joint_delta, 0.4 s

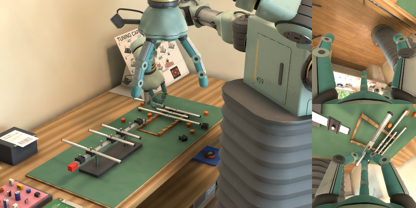R joints 81 90 -101 124 -139 115 -37, 236 -499 145, -29 -19 -94, -77 -53 34, 7, tips 0 -15 147, 8 6 147, -7 6 147. L joints 132 28 -109 67 -108 136 -104, 526 226 534, 0 0 -100, 0 -100 0, 142, tips 0 82 147, 71 -41 147, -71 -41 147. Torso joints 487. Base. Camera 911 1122 906, -35 -85 -40, -92 38 1

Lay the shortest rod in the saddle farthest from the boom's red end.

R512373495444527519567493t500511495i498493497m502493498 L504500500502500502500500 T498 B500500500
